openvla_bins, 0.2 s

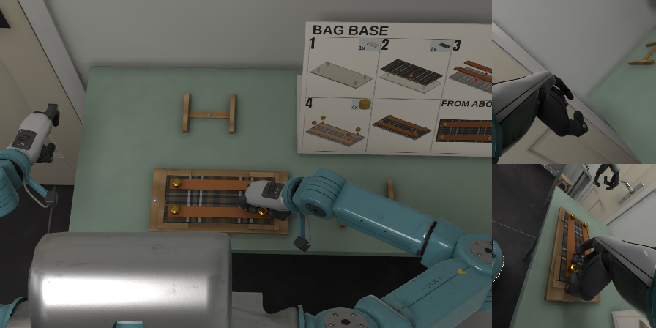R 35 97 1356, 0 39 92, -89 -41 18, 9, tips 13 30 106, 23 64 109, 7 45 70. L -374 -57 1321, 9 -3 100, -18 98 4, 19, tips 17 -23 106, 17 -70 108, 6 -43 74. Base. Camera 1310, -1 -39 -92

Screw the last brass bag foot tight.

128 128 128 128 128 128 11 125 130 128 130 126 128 128 128 128 128 128 128 128 128 128 50 128 128 128 128 128 128 128 128 128 128 128 128
